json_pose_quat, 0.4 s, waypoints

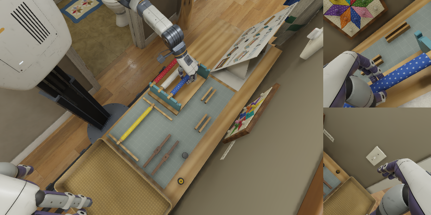R 445 -230 520, 0 0 -100, 100 0 0, 96, tips 15 -12 123, 21 106 124, 4 106 125, -13 107 122, -28 104 102. L 500 300 113, 0 -1 -100, -98 21 0, 19, tips 15 -29 124, 24 -63 126, 7 -64 125, -10 -43 56, -22 -41 51. Base. Camera 593 -128 802, -18 32 -93, 90 44 -2
{"right": {"position": [0.445, -0.230, 0.520], "rotation": [0.000, -0.707, -0.707, 0.000], "gripper": 0.096, "thumb": [0.015, -0.012, 0.123], "index": [0.021, 0.106, 0.124], "middle": [0.004, 0.106, 0.125], "ring": [-0.013, 0.107, 0.122], "little": [-0.028, 0.104, 0.102]}, "left": {"position": [0.500, 0.300, 0.113], "rotation": [0.006, 0.629, -0.777, 0.004], "gripper": 0.019, "thumb": [0.015, -0.029, 0.124], "index": [0.024, -0.063, 0.126], "middle": [0.007, -0.064, 0.125], "ring": [-0.010, -0.043, 0.056], "little": [-0.022, -0.041, 0.051]}, "base": [0.000, 0.000, 0.000]}

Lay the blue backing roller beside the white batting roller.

{"right": {"position": [0.445, -0.231, 0.520]}, "left": {"position": [0.500, 0.301, 0.106], "rotation": [0.006, 0.630, -0.777, 0.003], "gripper": 0.005, "thumb": [0.016, -0.042, 0.120], "index": [0.023, -0.055, 0.123], "middle": [0.006, -0.058, 0.123], "ring": [-0.010, -0.043, 0.055], "little": [-0.021, -0.040, 0.053]}, "base": [0.000, -0.001, -0.001]}
